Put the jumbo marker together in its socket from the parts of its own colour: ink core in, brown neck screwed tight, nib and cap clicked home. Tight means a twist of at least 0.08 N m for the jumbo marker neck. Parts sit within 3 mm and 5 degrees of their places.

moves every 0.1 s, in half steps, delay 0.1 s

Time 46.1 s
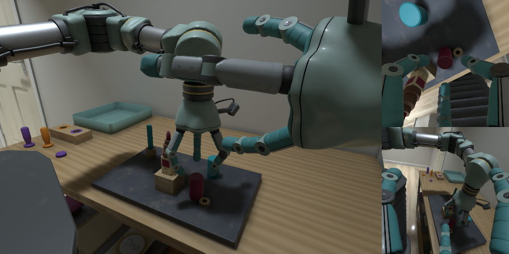C522 R508511307434507575574525563142t500418647i571541647m429541647e530568234 L504563351500600500584500447057t500536646i531482647m468481647e446494389

L498534501t500496500i496503500m504502500
L498534501t500496500i496503500m504502500
L497528499500500500500t500496500i495503500m504502500
L497520499t500496500i495502500m504502500
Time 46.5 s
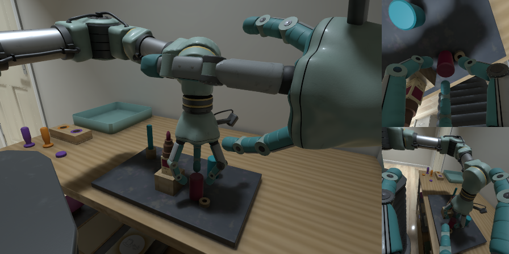C522 R508511307434507575574525563142t500418647i571541647m429541647e530568234 L504570351500600500584499446047t500532646i527485647m473484646e446498389

Lt500496500i495502500m504502500
Lt500496500i495503500m504502500
Lt500496500i496503500m504502500
Lt500496501i495503500m504503500
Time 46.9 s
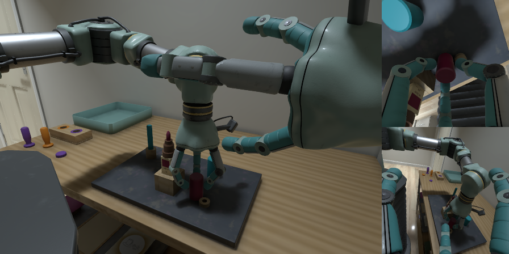C522 R508511307434507575574525563142t500418647i571541647m429541647e530568234 L504573351500600500584500446036t500527646i521488647m477487646e446500389

Lt500496501i495503500m504503500
Lt500496500i495503500m504503500
Lt500495498i494503497m506503498
Lt500487494i483510490m517509491
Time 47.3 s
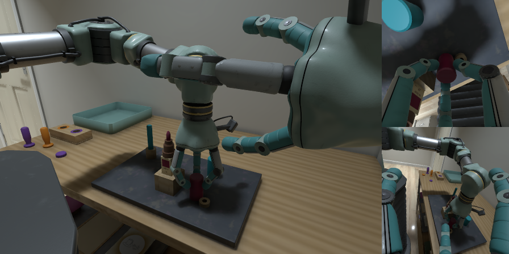C522 R508511307434507575574525563142t500418647i571541647m429541647e530568234 L504572351500600500584500446028t500523647i517490648m480489647e446500389

L497492499t500479489i474515482m527515483
L497482499t500477488i472516480m529516481
L497462499m528516481
L496442500
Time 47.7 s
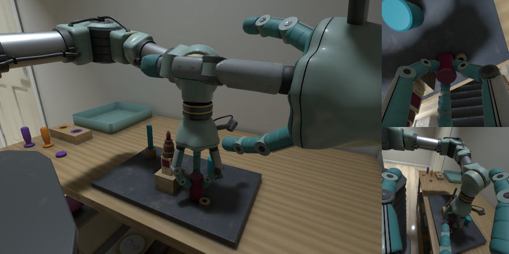C522 R508511307434507575574525563142t500418647i571541647m429541647e530568234 L504572351500600500584500446025t500521646i516491646m481489646e446499389

L493420504i473516481
L490402506
L480388510
L472380512
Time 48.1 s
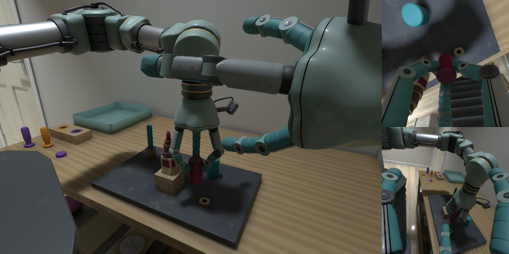C522 R508511307434507575574525563142t500418647i571541647m429541647e530568234 L503558352500600500584500446025t500521646i516491646m481489646e443488389

L460380520
L454388524
L446408526
L446428526
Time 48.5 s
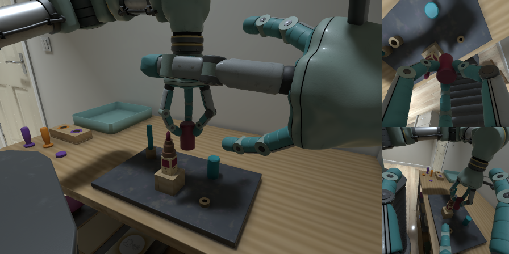C522 R508511307434507575574525563142t500418647i571541647m429541647e530568234 L498540355501600500584499446025t500521646i516491646m482489646e437479390

L450460526
L459486521
L472506512
L487514506
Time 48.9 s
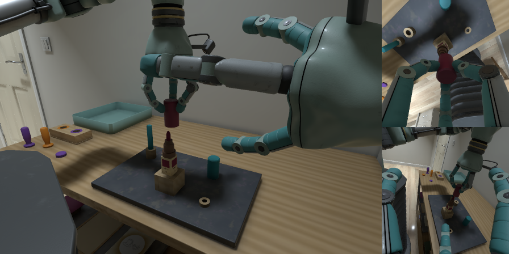C522 R508510307434507575574525563142t500418647i571541647m429541647e530568234 L490531359501600500584499446025t500521646i516491646m482489646e428473393

L494512501
hold
hold
hold
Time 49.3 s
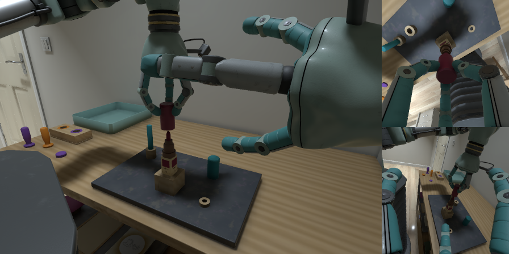C522 R508511307434507575574525563142t500418647i571541647m429541647e530568234 L488533360500600500584500446025t500521646i516491646m482489646e426475394

L499500498t500475486i469518476m532517477
L500504500t500472483i466520472m535519473
L502508499t500471483i466521471m535520472
L499514498i465521471m535520472
L499524498t500472483
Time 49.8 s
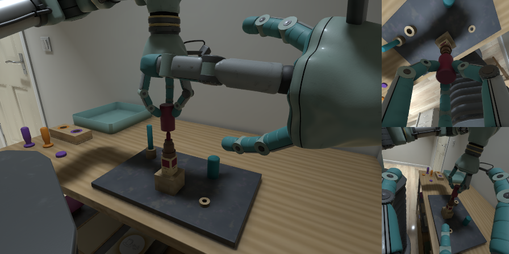C522 R508511307434507575574525563142t500418647i571541647m429541647e530568234 L488534360500600500584500446024t500520646i516491646m482489646e427475394

L497534499
L497538499
L497536499
L497528499
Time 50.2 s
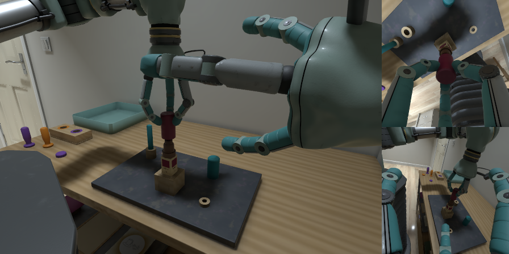C522 R508511307434507575574525563142t500418647i571541647m429541647e530568234 L489540360500600500584500446024t500520645i516491646m482489646e427479395

L497524499
L497520499
L497520499
L497520499
